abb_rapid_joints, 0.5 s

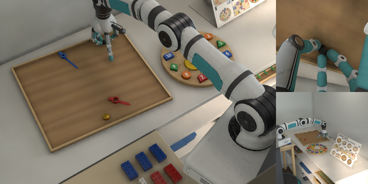R joints 10 76 33 0 68 -49, 807 -134 23, 4 -1 -100, 77 63 3, 18, tips 0 -17 145, 110 -36 132, 10 14 146, -10 13 146, -110 -36 132. Torso joints 625. Base. Camera -101 772 1316, 38 -48 -79, -77 -64 2
MoveAbsJ [10.2,76.5,33.4,-0.1,67.5,-49.4], vmax, fine, tool0;
g_MoveTo 18.0;
Set_thumb [0.0,-17.2,145.3];
Set_index [109.6,-35.5,132.3];
Set_middle [10.1,13.9,145.6];
Set_ring [-9.8,13.5,145.7];
Set_little [-109.6,-35.7,132.2];
Set_torso [625.1];
Set_base [0.0,0.0,0.0];

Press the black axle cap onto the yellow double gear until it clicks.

MoveAbsJ [10.1,76.8,33.1,-0.1,67.5,-49.3], vmax, fine, tool0;
g_MoveTo 19.8;
Set_thumb [0.0,-17.7,146.8];
Set_index [111.4,-36.5,130.4];
Set_middle [10.5,14.4,146.2];
Set_ring [-10.2,14.1,146.3];
Set_little [-113.6,-36.6,128.2];
